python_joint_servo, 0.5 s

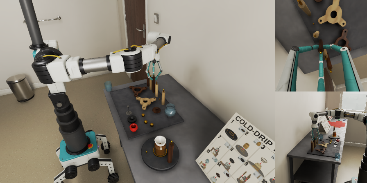R joints 99 21 -94 64 -86 89 96, 657 -42 896, 0 0 -100, -61 79 0, 16, tips 0 -16 198, 12 7 199, -12 7 199. Torso joints 287. Base. Camera 230 -982 1497, 25 78 -57, 94 -34 -5
arm.servo_j([1.721, 0.363, -1.644, 1.119, -1.498, 1.548, 1.668])
arm.gripper.move(0.016)
arm.move_thumb(0.000, -0.016, 0.198)
arm.move_index(0.012, 0.007, 0.199)
arm.move_middle(-0.012, 0.007, 0.199)
torso.move(0.287)
base.move(0.000, 0.000, 0.000)

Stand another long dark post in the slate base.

arm.servo_j([1.864, 0.367, -1.587, 1.090, -1.429, 1.707, 1.647])
arm.gripper.move(0.001)
arm.move_thumb(0.000, 0.001, 0.193)
arm.move_index(-0.010, -0.006, 0.189)
arm.move_middle(0.010, -0.007, 0.189)
